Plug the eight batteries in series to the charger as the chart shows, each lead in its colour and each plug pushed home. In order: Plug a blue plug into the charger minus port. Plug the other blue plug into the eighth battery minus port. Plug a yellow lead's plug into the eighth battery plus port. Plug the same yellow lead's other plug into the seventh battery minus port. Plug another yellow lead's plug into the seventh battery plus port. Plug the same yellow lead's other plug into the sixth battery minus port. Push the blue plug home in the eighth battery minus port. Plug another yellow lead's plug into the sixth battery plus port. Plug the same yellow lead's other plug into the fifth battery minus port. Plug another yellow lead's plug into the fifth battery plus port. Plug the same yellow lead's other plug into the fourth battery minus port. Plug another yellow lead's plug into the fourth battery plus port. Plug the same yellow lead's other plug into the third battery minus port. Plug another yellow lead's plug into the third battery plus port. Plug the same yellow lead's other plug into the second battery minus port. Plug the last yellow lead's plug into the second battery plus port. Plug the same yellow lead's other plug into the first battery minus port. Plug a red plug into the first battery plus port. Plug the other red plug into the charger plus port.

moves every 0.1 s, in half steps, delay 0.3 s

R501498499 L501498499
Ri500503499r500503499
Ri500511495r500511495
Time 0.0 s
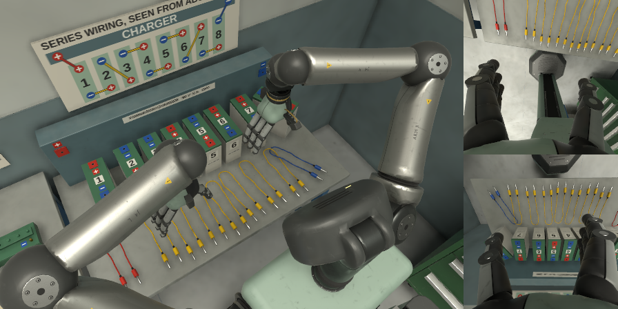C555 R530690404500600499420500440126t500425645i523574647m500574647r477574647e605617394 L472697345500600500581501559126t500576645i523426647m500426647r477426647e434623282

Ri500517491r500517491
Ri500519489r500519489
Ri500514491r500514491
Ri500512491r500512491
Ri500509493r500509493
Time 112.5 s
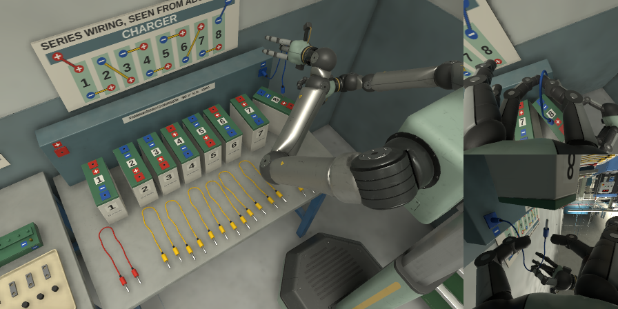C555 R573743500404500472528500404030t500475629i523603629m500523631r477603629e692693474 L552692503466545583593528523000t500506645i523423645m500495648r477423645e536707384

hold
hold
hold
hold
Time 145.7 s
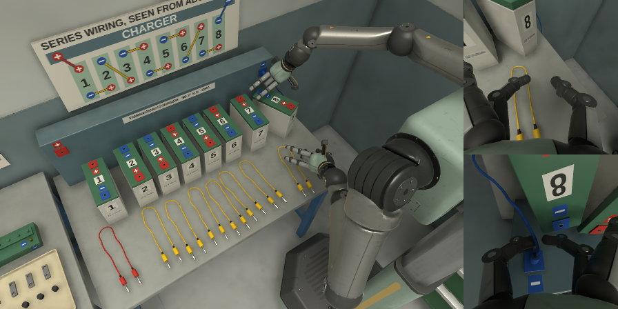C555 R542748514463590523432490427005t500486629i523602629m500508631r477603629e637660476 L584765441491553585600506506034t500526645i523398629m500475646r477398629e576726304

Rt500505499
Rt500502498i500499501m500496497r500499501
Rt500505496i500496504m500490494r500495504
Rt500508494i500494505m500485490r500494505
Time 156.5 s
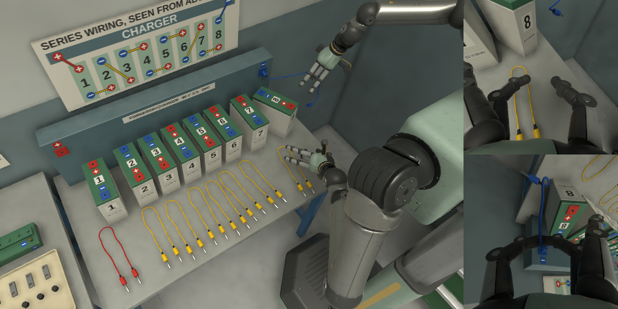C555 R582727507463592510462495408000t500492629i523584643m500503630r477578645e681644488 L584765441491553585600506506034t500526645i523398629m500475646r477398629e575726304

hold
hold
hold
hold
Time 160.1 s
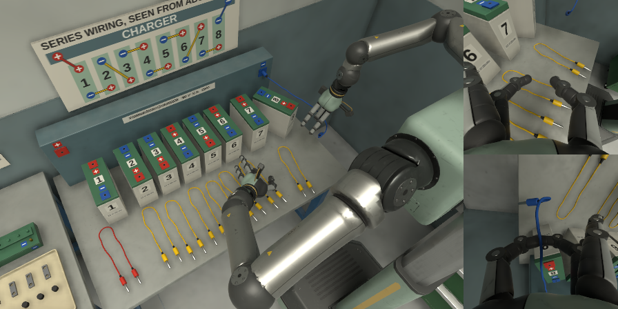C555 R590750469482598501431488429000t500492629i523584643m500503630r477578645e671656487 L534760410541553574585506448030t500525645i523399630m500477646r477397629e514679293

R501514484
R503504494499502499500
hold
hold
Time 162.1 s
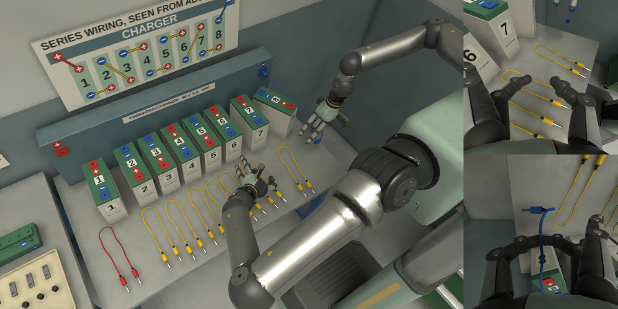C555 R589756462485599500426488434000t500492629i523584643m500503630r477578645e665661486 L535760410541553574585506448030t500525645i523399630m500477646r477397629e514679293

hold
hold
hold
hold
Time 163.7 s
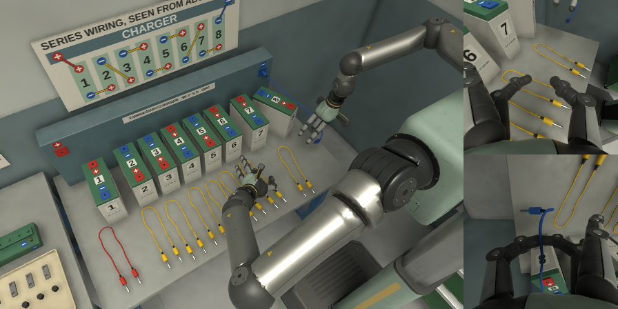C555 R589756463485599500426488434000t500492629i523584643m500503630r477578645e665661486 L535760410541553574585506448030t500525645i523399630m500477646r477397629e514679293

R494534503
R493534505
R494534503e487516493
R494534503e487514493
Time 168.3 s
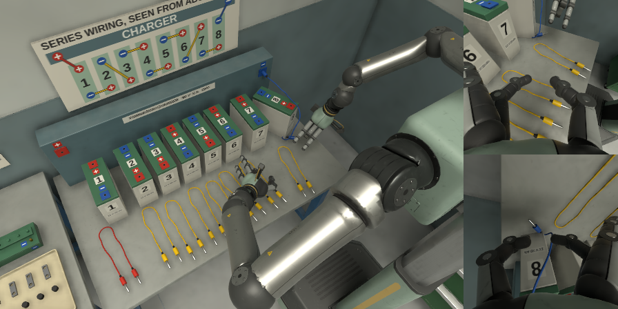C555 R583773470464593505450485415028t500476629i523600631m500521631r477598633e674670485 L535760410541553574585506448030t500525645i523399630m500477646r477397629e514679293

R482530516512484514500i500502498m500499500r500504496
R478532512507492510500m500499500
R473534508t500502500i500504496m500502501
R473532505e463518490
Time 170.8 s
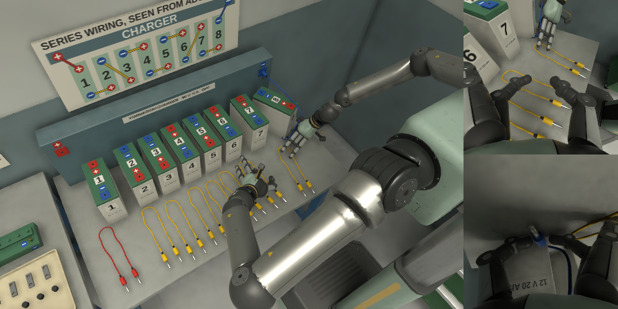C555 R570794478450586509467490406023t500479627i523602630m500520631r477597634e666684479 L535760410541553574585506448030t500525645i523399630m500477646r477397629e514679293

Rt500505500i500499501m500495500
R506500497
Rt500504500m500495500
Rt500503500m500495500
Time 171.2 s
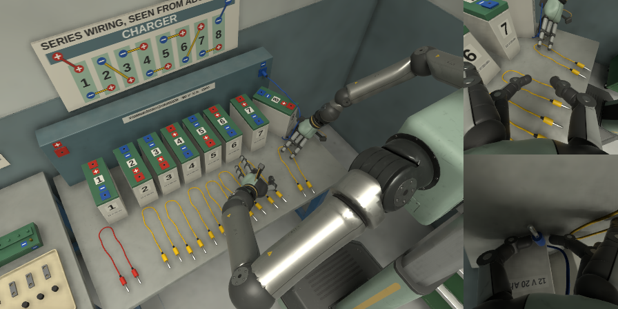C555 R570793478450586509467490406024t500478629i523604628m500520631r477597634e666683479 L535760410541553574585506448030t500525645i523399630m500477646r477397629e514679293

Rt500503500m500495500
Rt500499500m500499500
Rt500502498i500497502m500494497r500504497
Rt500505496i500494505m500489493r500501500
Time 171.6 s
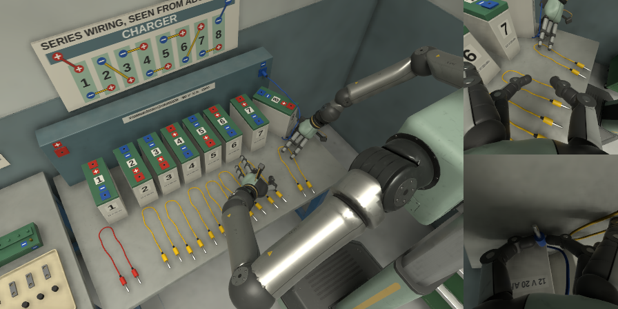C555 R571793477450586509467490406014t500483629i523603629m500514631r477597634e667683479 L535760410541553574585506448030t500525645i523399630m500477646r477397629e514679293

Rt500507495i500494505m500488492r500497503
Rt500503498i500494505m500494496r500493506
Rt500506498i500494505m500490495r500492506
Ri500494505
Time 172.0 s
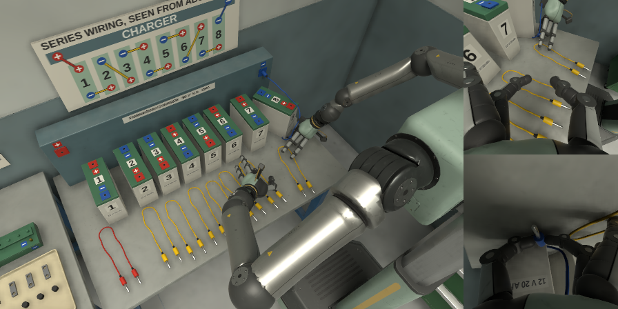C555 R571793477450586508467490406011t500483628i523600631m500512630r477599632e667683479 L535760410541553574585506448030t500525645i523399630m500477646r477397629e514679293

Rt500506497i500494505m500488494r500496502
Rt500507497i500494505m500486493
Rt500508496m500485491
R504496501t500509496i500492506m500484491
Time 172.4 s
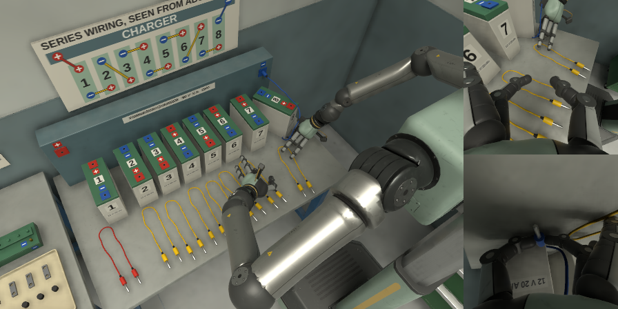C555 R571793477450586508467489406010t500484628i523598633m500512630r477590639e667683479 L535760410541553574585506448030t500525645i523399630m500477646r477397629e514679293

R511488500i500492506m500484490r500504498
R518482495
R519478491
R522474485m500485491
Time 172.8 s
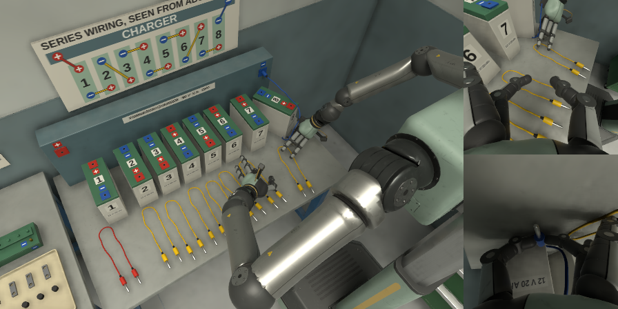C555 R571793477450586508467489406010t500485628i523596635m500512631r477585643e667683479 L535760410541553574585506448030t500525645i523399630m500477646r477397629e514679293

R523470481500500500500t500509495m500483490
R525468476t500508496m500485491r500499500
R525468476t500505498i500499501m500490495r500499501e520478511
R523470478t500504498m500491495r500498501
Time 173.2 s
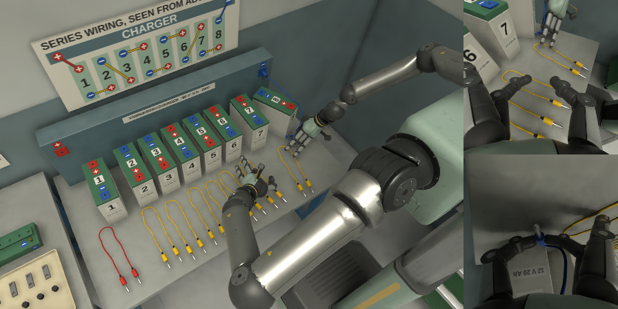C555 R575789476450586508467490406010t500485628i523589640m500512631r477588640e672681481 L535760410541553574585506448030t500525645i523399630m500477646r477397629e514679293

R520472478r500496502
R516478485r500498501
Rr500498501
R504498498r500497501
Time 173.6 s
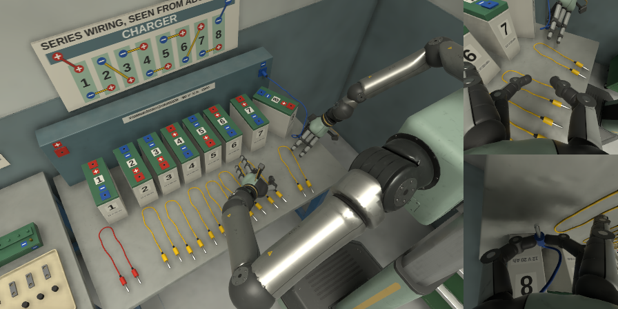C555 R580782471450586508467490406010t500485628i523588641m500512631r477588641e677676483 L535760410541553574585506448030t500525645i523399630m500477646r477397629e514679293

hold
hold
Rr500496502
R504496498
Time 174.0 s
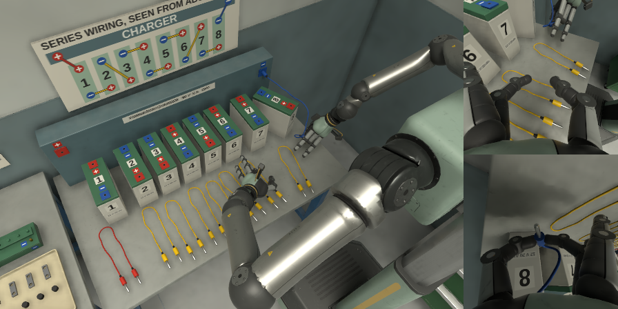C555 R581779469450586508467490406010t500485628i523588641m500512631r477582643e679675484 L535760410541553574585506448030t500525645i523399630m500477646r477397629e514679293

R515482492503506500500
R528466488504512498500
R535454483504516498500
R539450482506518500500
R540448480506518500500t500505498
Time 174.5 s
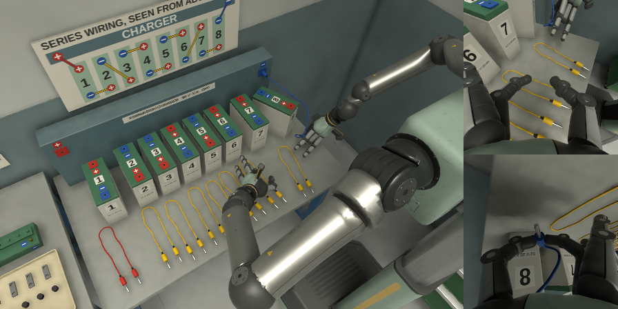C555 R583778468450586510465490407010t500485628i523588641m500512631r477579645e680675484 L535760410541553574585506448030t500525645i523399630m500477646r477397629e514679293

R539450482506518500500t500506497m500489494e513480504
R539450482506520500500t500507497m500488493
R539450482506520500500t500508496m500486492
R539448479506520500500m500485491
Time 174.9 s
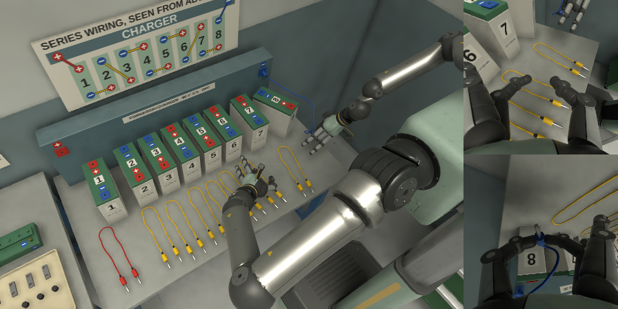C555 R590768465453586519454494412010t500485628i523588641m500512631r477578645e686671485 L535760410541553574585506448030t500525645i523399630m500477646r477397629e514679293

R539450479506518500500t500509495m500484490
R537454480507518501500
R535460483506516503500
R529474483504512501500
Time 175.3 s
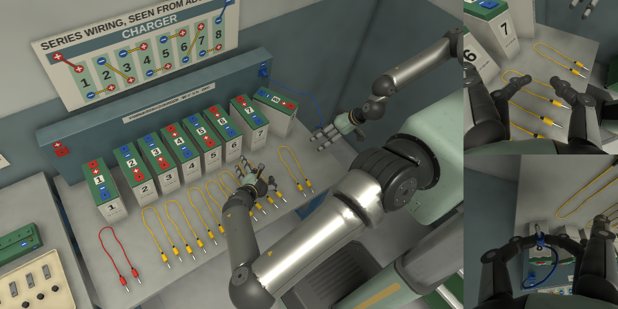C555 R599757461456585529441497419010t500485629i523588641m500512631r477578645e688668485 L535760410541553574585506448030t500525645i523399630m500477646r477397629e514679293

R525486482e465494503
R522494482e470488503
R522500482t500508496m500486492r500499500e477488504
R522502482t500505498m500490495e477490501
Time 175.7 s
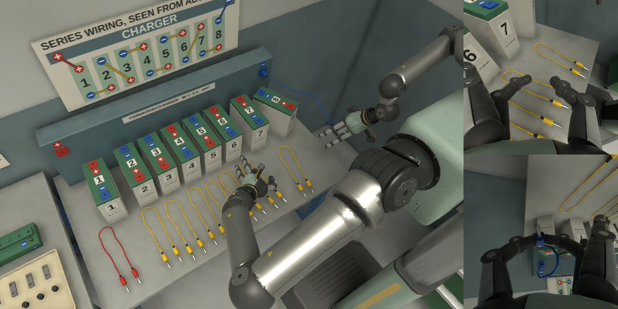C555 R606749457459583536433499426010t500485629i523588641m500512631r477578645e683666486 L535760410541553574585506448030t500525645i523399630m500477646r477397629e514679293

R521502484t500504498m500492496e477490501
R512500490
hold
hold
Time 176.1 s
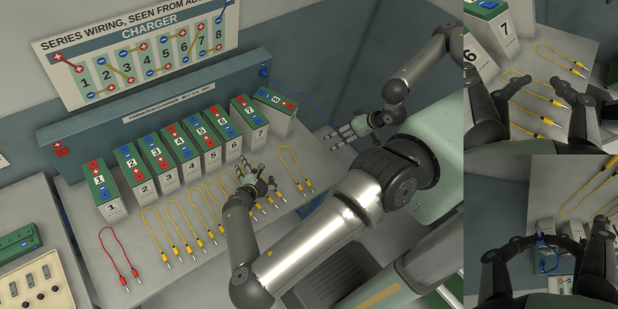C555 R610748453459584537432500427010t500485629i523588641m500512631r477577645e678664487 L535760410541553574585506448030t500525645i523399630m500477646r477397629e514679293

hold
R513502507500496500500
R523504513500492500500
R530504517501492501500t500505497m500491495
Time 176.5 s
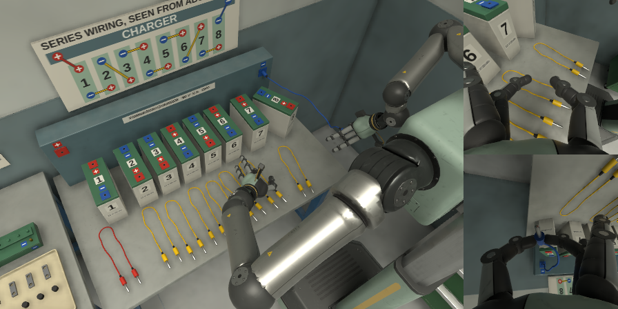C555 R611748452460584537432500427010t500485629i523588641m500512632r477577645e676663487 L535760410541553574585506448030t500525645i523399630m500477646r477397629e514679293

R529502519501492501500t500506497m500489494r500501500
R526502519500490503500t500507496m500488493
R525502517500490503500t500508496m500487492
R526502519500490503500t500509495m500485491
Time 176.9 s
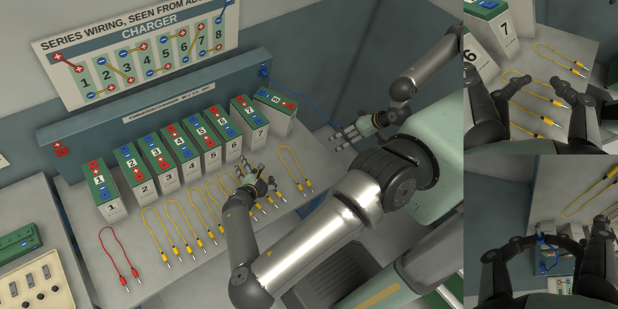C555 R615749455458584536435500424010t500485629i523588641m500512631r477577645e692664486 L535760410541553574585506448030t500525645i523399630m500477646r477397629e514679293

R523500516500490503500t500508496m500487492r500499500
R523500510t500509495m500485491
R518500501501496501500t500508496m500487492
R515500495t500505497m500491495
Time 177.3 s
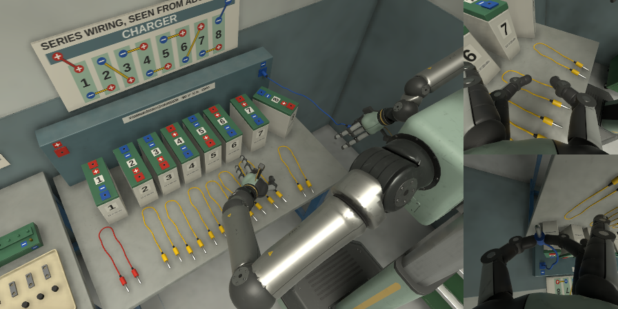C555 R620750459455583533440500420009t500485629i523588641m500512631r477578645e714663480 L535760410541553574585506448030t500525645i523399630m500477646r477397629e514679293

R512500492m500492496
R510500493
hold
hold
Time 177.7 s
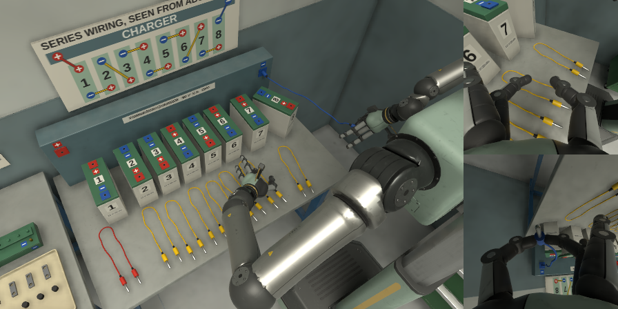C555 R624751460453582532443500418010t500485629i523588641m500512631r477577645e723662476 L535760410541553574585506448030t500525645i523399630m500477646r477397629e514679293

hold
R485498510e474492517 L516490512497494500500t500499500m500502500
R470496518499500501500 L534480528494486500500t500495499i500501500m500507499r500503503
R465496517499494510500m500491495 L548472542493478502500t500499500i500499499m500501500r500500501
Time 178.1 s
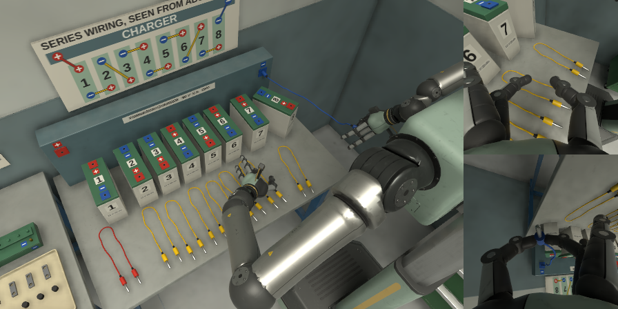C555 R625751460453582532443500418010t500485629i523588641m500512632r477577645e724662475 L535760410541553574585506448030t500525645i523399630m500477646r477397629e514679293

R471496508499488518500m500492495 L559466552493472502500t500495499i500499499m500505499r500502502
R475494504501482528500m500491495 L566460555493470502500t500501500i500496496m500498500r500499499
R473492502503478535500t500506497m500489494 L569460555492468500500
R470492503504478537500t500507496m500488493 L566460558493468499500m500497501
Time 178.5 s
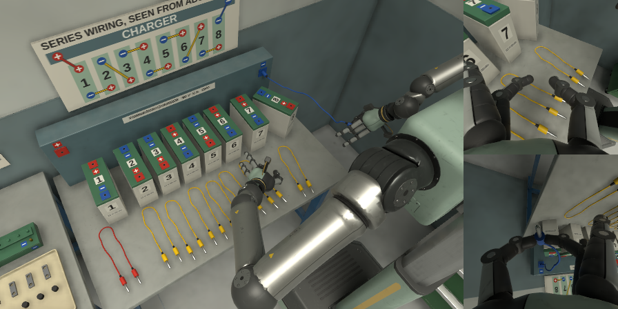C555 R619750462451581531444498417010t500485629i523588641m500512632r477577645e720662477 L540757416534555576590505456024t500523645i523401632m500481646r477398630e516682293

R470492503503480538500t500508495m500487492 L563462558494468500500i500498498
R468494503503480538500t500509495m500485491 L560464559496468502500
R470494503504480537500t500510494m500484490 L559464557497470500500
R479494499504484528500 L548472545497476500500i500498498
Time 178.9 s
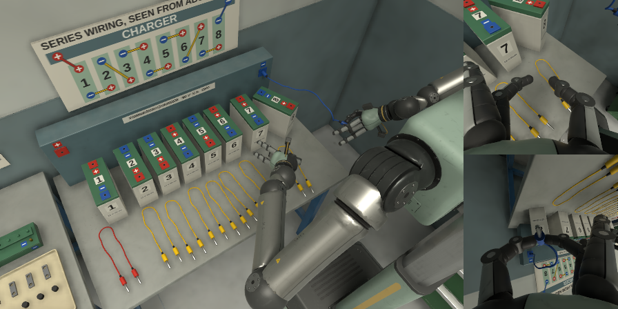C555 R612749463430567523458488410010t500485629i523588641m500512631r477577645e728665472 L554749428516560578598503478026t500523645i523401632m500479646r477399631e524698297

R486494498502490521500 L537478531499482501500
R486494498502492518500t500508495m500486492 L528482523499484501500
R486496498503492517500t500505497m500490495 L525482523501484501500i500498498e579542538
R484498499502492515500m500492496 L524482525501486501500e578540551
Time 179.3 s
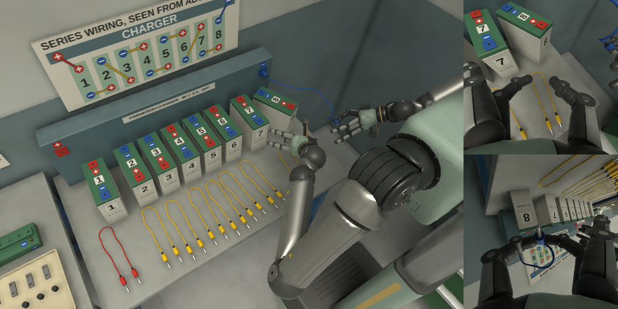C555 R606747464413547514475482405009t500485629i523588641m500512631r477577645e728669470 L566741440500562578600502499027t500523645i523402633m500478647r477399631e541718310

R487498499502492515500 L521484522499486501500e565534565
R487498499502492515500 L519486520500486500500i500496497e557530580
R487496499502492515500 L521490519500486503500i500495496e558524584
R486496498502492515500 L519490518500486503500e570518584
